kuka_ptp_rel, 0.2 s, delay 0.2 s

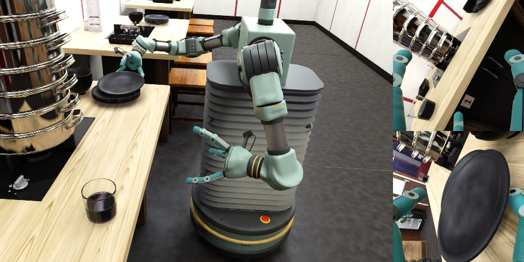R joints 58 35 -52 77 137 -67 136, 608 -73 73, 17 92 -35, -7 -34 -94, 116, tips 0 -62 147, 59 34 146, -59 34 146. L joints 145 65 106 100 -58 -134 -59, 251 552 88, 88 -45 -12, -46 -80 -38, 142, tips 0 82 147, 71 -41 147, -71 -41 147. Torso joints 195. Camera 267 1314 603, 0 -87 -50, -100 -3 5

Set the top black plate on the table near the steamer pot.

R: GRIP(80.6)
R: SET_thumb({thumb_x 0.0, thumb_y 29.3, thumb_z -15.3})
